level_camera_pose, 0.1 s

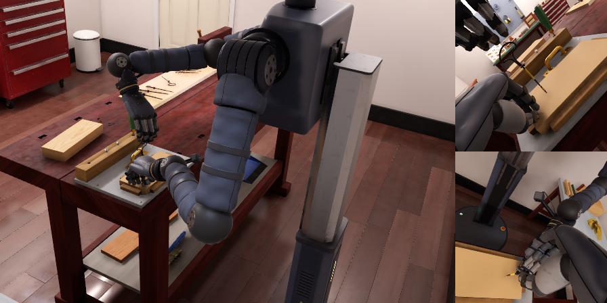R -200 683 1258, 0 100 1, 70 0 -71, 29, tips 15 25 124, 21 69 126, 4 69 125, -12 70 122, -28 71 109. L -200 813 1195, -26 93 28, 63 38 -68, 0, tips 15 -43 123, 21 -55 126, 4 -55 125, -12 -56 122, -28 -58 109. Base. Camera 848, 4 50 87, 100 -7 0
R450671565500600501570500429029t500500500i500500500m500500500r500500500l500500500 L450703549474593528563538432000t500500500i500500500m500500500r500500500l500500500 B500500500

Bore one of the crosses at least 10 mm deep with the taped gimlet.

R449671565500600501570500429029 L450705549475593527563537432011t501514503
